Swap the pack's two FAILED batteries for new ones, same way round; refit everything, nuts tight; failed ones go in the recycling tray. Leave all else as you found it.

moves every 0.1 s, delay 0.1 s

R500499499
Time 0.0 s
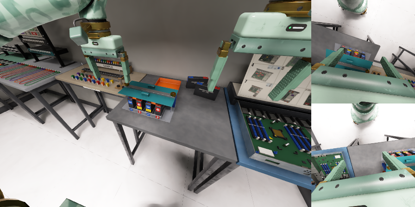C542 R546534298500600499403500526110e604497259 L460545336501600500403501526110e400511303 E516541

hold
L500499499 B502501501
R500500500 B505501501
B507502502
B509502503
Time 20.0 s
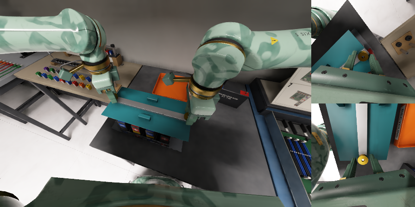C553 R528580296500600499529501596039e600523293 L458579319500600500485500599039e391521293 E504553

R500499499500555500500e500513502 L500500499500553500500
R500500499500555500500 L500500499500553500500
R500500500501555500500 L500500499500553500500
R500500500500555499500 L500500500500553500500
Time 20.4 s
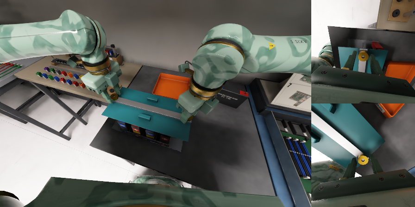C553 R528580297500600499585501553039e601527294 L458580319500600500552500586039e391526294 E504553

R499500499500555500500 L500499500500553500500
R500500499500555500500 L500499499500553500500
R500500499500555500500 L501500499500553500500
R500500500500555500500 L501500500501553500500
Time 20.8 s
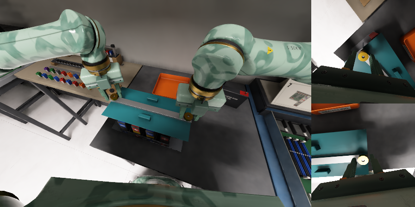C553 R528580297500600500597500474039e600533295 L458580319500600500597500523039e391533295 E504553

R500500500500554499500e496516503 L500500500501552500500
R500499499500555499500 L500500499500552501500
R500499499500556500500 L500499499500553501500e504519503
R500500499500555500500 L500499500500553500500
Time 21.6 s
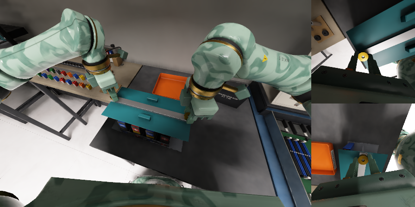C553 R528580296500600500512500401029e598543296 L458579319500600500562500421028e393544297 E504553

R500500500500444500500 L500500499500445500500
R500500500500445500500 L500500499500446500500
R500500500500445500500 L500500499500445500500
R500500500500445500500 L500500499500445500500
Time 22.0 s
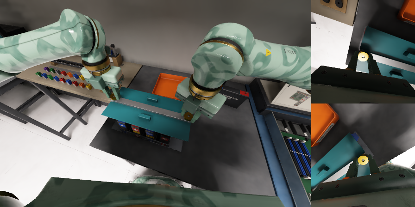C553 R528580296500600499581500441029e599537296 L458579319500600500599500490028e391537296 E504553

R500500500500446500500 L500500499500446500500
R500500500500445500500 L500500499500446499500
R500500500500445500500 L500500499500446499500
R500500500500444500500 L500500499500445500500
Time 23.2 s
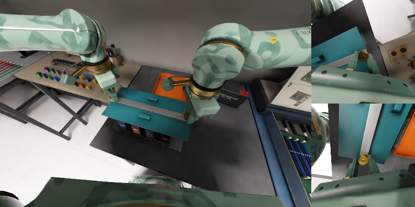C553 R528580297500600500476500597029e600520293 L458579319500600500433500574027e392518293 E504553

R500500500500445500500 L500500499500446500500
R500500500500445500500 L500501499500446500500
R500500499500445500500 L500501499500445500500
R500500499500445500500 L500501499500446500500
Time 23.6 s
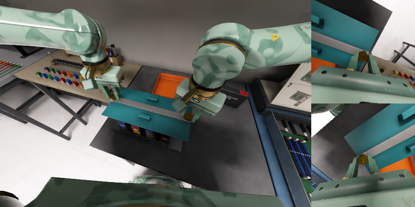C553 R528580297500600500413500549029e600516292 L458579319500600500400500503027e393511292 E504553

R500500499500444500500 L499501499500446500500
R500500500500444500500 L499501499501446500500
R500500500500445500500 L499501499501446501500
R500500499500445500500 L499501499500445501500
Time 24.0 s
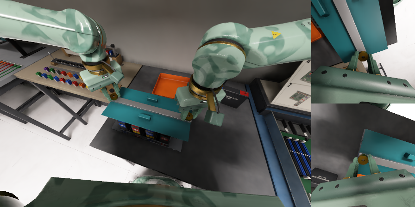C553 R528580297500600500405500470029e599513291 L458579319500600500428500430027e396504290 E504553

R500500499500448500500 L499501499500449501500
R500500499500468500500 L498501499500469501500
R500500500500488500500 L498501499500488501500
hold
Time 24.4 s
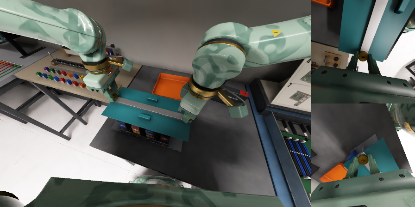C553 R528580296500600500438500422029e599511291 L458579319500600500479500402027e399497288 E504553

hold
R500500499500523500510 L499501499500523500512
R500500499500546500500 L499501499500546500500
R500500500500555500500 L499500499500554500500
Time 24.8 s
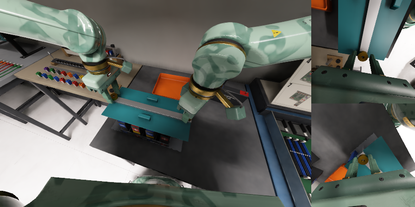C553 R528580296500600500423500437039e599511291 L458579319500600500459500409039e399498288 E504553

R500500500500556500500 L500499499500555501500
R500500500500555500500 L501499500500554500500
R500499499500555500500 L500500500500554500500
R500499499500555500500 L499500500500554500500
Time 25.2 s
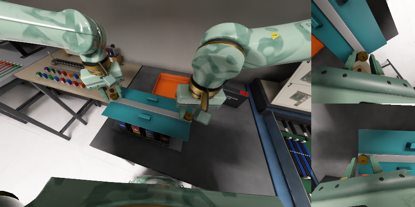C553 R528580296500600500401500513039e599514292 L458579319500600500406500466039e395506290 E504553

R500500500500555500500 L500500500500554500500
R500500500500555500500 L501499500500554500500
R500500500500555500500 L501500500500554500500
R500500499500555500500 L500500499500554501500
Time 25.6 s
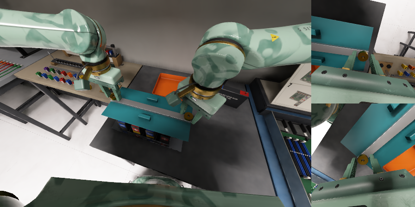C553 R528580297500600499442501582039e600517292 L458579319500600500411500545039e392513292 E504553

R500500499500555500500 L500500499500553501500
R500500499501556500500 L500499499499554500500
R500500500501554500500 L500499500499553500500
R500500500500555500500e500514503 L500500500500554500500
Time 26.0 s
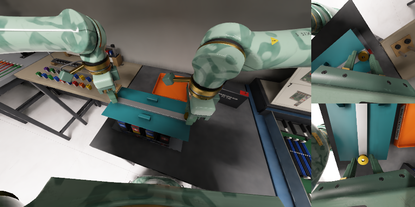C553 R528580296500600500520500598039e600521293 L458579319500600500470500595039e391520293 E504553

R500499499500555500500 L500500500500554500500
R500500499500555500500 L500500500500554500500
R500500499500555500500 L500499499500554500500
R500500499500555500500 L500500499500554500500
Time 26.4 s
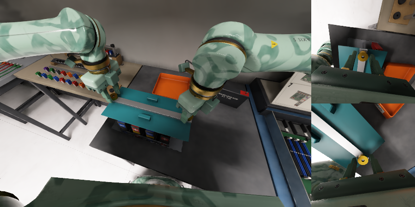C553 R528579296500600500590500544039e600528294 L458579319500600500556500583039e391527294 E504553

R500500500500554500500 L500500500500554500500
R500500500500555500500 L500500500500554500500
R500499499500556500500 L501499499500554500500
R500500499500555500500 L501499499500554500500
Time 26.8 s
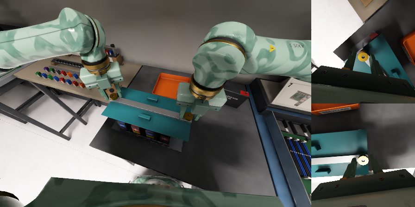C553 R528579296500600500597500474039e600532295 L458579319500600500596500527039e391532295 E504553

R500500499500555500500 L500500500501554500500
R500500500500555500500 L500500500501553500500
R500500500500555500500 L500500499500554500500
R500500499499554500500e494517502 L500500499500553501500
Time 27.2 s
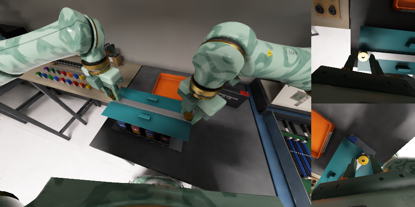C553 R528580296500600500547500412039e599537296 L458579319500600500586500450039e391539296 E504553

R500500499499547500461 L500500500500546501461
R500500500500510500500 L500500500500510500500
R500499500500469499500 L500500499500469500500
R500499500500449499500 L500499499500449500500e496486498
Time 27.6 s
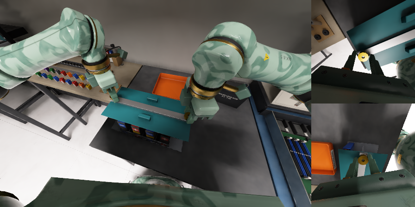C553 R528580296500600499512499401029e598542296 L458579319500600500563500422039e392543297 E504553

R500499500500444500500 L500499500500446499500
R500499500500444500500 L500500500500447500500
R500499500500444500500 L500500499500446500500
R500499500500445500500 L500500499500446500500
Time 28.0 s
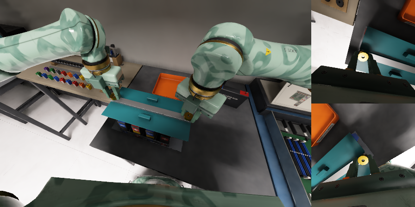C553 R528580296500600499580499441028e599536296 L458579319499600500600501491028e391537296 E504553

R500499500500445500500 L500500499500446500500
R500499500500445500500 L500500499500446500500
R500499500500444500500 L500500499500445500500
R500499500500445500500 L500500499500446500500
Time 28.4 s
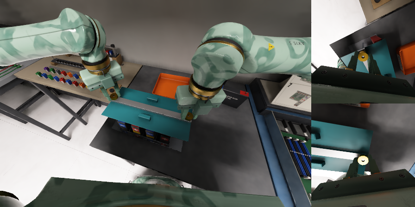C553 R528580296501600500598500518028e600529295 L458579319500600500575500566028e391530295 E504553

R500499500500445500500 L500500499500446500500
R500499500500446500500 L500500499500447500500
R500499500500446500500 L500500499500447500500
R500499500500445500500 L500500499500446500500
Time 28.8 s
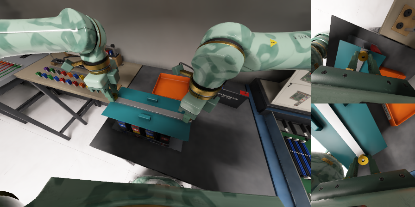C553 R528580296500600500554500584028e600524294 L458579319499600500505500600027e391523294 E504553

R500499500500445500500 L500500499500446500500
R500499500500445500500 L500500499500446500500
R500499500500445500500 L500500499501447500500
R500499500500446500500 L500500499501447500500
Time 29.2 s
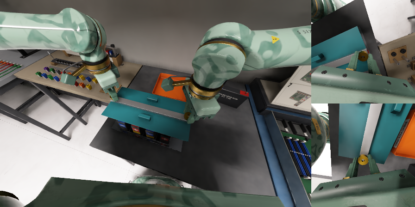C553 R528580296500600500476500597028e600520293 L458579319500600500432500573027e392516293 E504553

R500499500500445500500 L500500499501446500500
R500499500500445500500 L500500499501446500500
R500499500500445500500 L500500499500446501500
R500499500500446500500 L499500499500447501500
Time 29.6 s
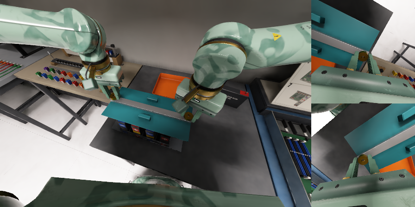C553 R528580296500600500413500549028e600516292 L458579319500600500400500502027e393510291 E504553

R500499500500445500500 L499501499501446501500
R500499500500444500500 L499501499500445501500
R500499500500445500500 L499501499500446501500
R500499500500445499500 L499501499500446501500
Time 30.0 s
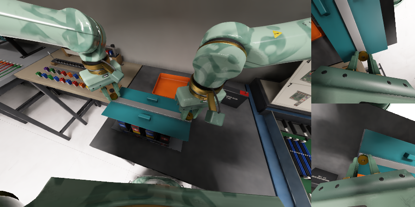C553 R528580297500600500405500470028e599513291 L458579319500600500430500429027e396502289 E504553

R500499500500449500500 L499501498500450501500e509485496
R500499500500467500500 L499501498500468501500
hold
hold
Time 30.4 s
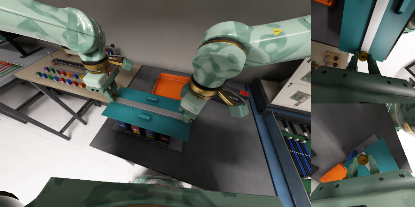C553 R528579296500600499438499422028e599511290 L458578319500600500481500402027e399496287 E504553

hold
R500499500500523500510 L499501498500523501512
R500499500500545500500 L499501499500545501500
R500499499500554499500 L500500500500554500500
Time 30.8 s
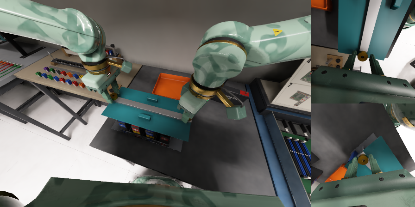C553 R528579296500600499422499437039e599511290 L458579319500600500460500408039e399497288 E504553

R500500499500556499500 L500499500499555500500
R500500499500555500500 L500499500499554500500
R500500500500555500500 L500499500500554500500
R500500499500555500500 L500500499500554500500
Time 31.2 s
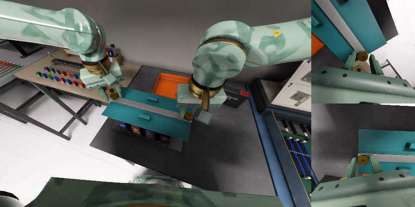C553 R528579296500600500401500513038e599513291 L458579319500600500406500465039e395505290 E504553

R500500499500555500500 L500500499500554500500
R500500500501555500500 L500500500500554500500
R500500500500556500500 L501500500500554500500
R500499499500555500500 L500500500500554501500
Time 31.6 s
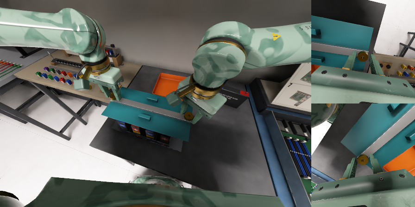C553 R528579296500600500442500581038e600517292 L458579319500600500410500544039e392513291 E504553

R500500499500555500500 L500499500500554501500
R500500499500555500500 L500499499500554500500
R500500500500554500500 L500500499499553500500
R500499500500555500500 L500500500500554500500
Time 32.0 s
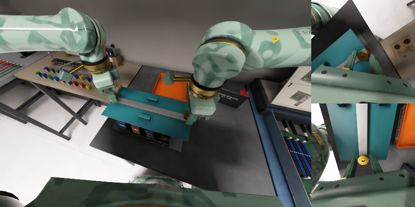C553 R528579296500600499519501598038e600521293 L458579319500600500468500595039e391519293 E504553

R500500500500556500500e500515503 L501499500500554500500
R500500499500556500500 L500499499500554500500
R500500499500555499500 L500500499500554500500
R500499499500555499500 L500500500500554500500
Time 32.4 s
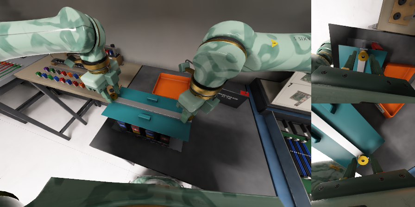C553 R528579296500600499585501553038e600526294 L458578319500600500546500589039e391525294 E504553

R500500499500555500500 L500500500500554500500
R500500500500555500500 L501500500500554500500
R500500500500555500500 L501499499500554501500
R500500499500554499500 L500499499500554501500
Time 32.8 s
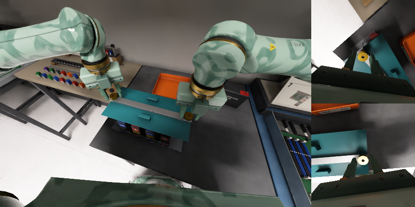C553 R528579296500600499596500474038e600531295 L458579319500600500596500528039e391532295 E504553

R500500499500554499500 L500500499500553500500
R500500500500554500500 L500500500500553500500
R500500500500555500500 L500500500500554500500
R500499499500555500500 L500499500500554500500
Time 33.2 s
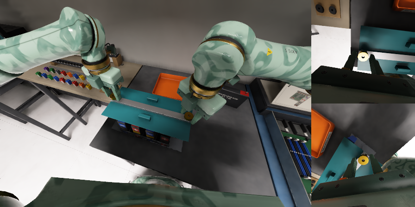C553 R528579296500600499547500412038e599537296 L458579319499600500587501450039e392538296 E504553

R500499499500547500461 L500499499500546500461
R500500499500509500500 L500500499500509500500e501506500
R500500500500469500500 L500500499500469500500
R500500500500449500500 L500500500500449500500
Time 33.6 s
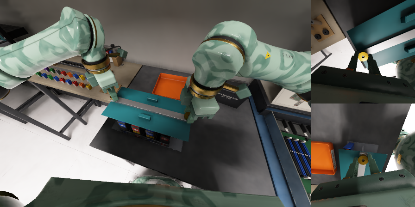C553 R528579296500600499513500401028e599541296 L458579319499600500564500423027e393543297 E504553

R500500500500445500500e502488499 L500500499500445500500
R500500500500445500500 L500500499500445500500
R500500500501445500500 L500500499500447500500
R500500499501445500500 L500500499500446500500
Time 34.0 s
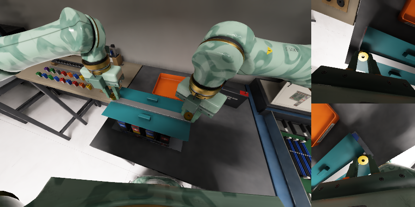C553 R528579297500600499581500441028e600535296 L458579319499600500600501493027e391536296 E504553

R500500499500446500500 L500500499500446500500
R500500499500445500500 L500500499500447500500
R500500499500445500500 L500501499501447500500
R500500499500446500500 L500501499501446500500
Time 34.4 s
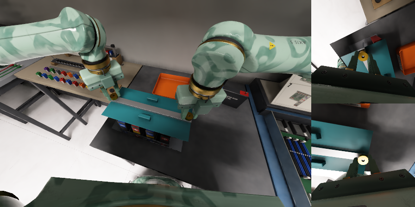C553 R528579297500600500598500519028e600529295 L458579319499600500575501566027e391529295 E504553

R500500499500446500500 L500501499500446500500
R500500499500445500500 L500501499500447500500
R500500499500445500500 L500501499501447500500
R500500499500445500500 L500501499501446500500
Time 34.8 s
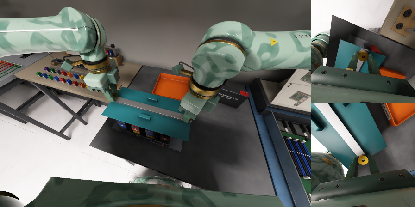C553 R528579297500600500554500584028e600524294 L458579319499600500504500600027e391523294 E504553

R500500500500445500500 L500501499501446500500
R500500500500445500500 L500501499501446500500
R500500500500446500500 L500501499501447500500
R500500500500445500500 L500501499500446500500
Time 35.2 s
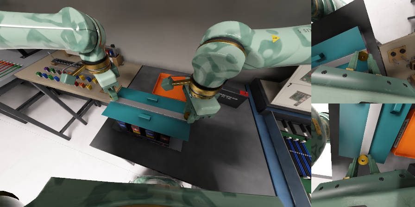C553 R528579297500600500476500597028e600519293 L458578319500600500431500572027e392516293 E504553

R500500500500444500500 L500501499500446500500
R500500500500445500500 L500501499500446501500
R500500500500446500500 L500501499500446501500
R500500500500445500500 L499501499500446500500
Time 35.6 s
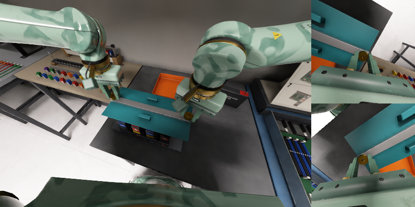C553 R528579297500600500413500549028e600516292 L458578319500600500400500500027e394509291 E504553

R500500500500445500500 L499501499500447500500
R500500500500444500500 L499502499500446501500
R500500500500445500500 L499502499500445501500e509485497
R500500500500446500500 L499502499500446501500
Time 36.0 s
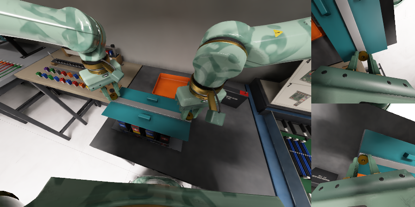C553 R528579297500600500405500469028e599513291 L458578319500600500430500428027e396502289 E504553

R499500500500449500500 L499501499500450501500
R499498500500467500500 L499500499500468501500
R500496500 L499498499
hold
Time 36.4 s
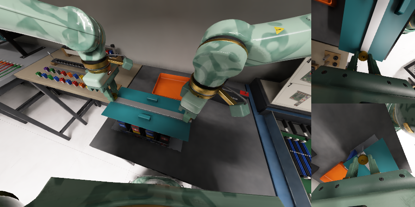C553 R528579296500600499438499422028e599510290 L458578319500600500482500402027e400496287 E504553

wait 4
R499499499
hold
hold
hold
R499490499 L499491499
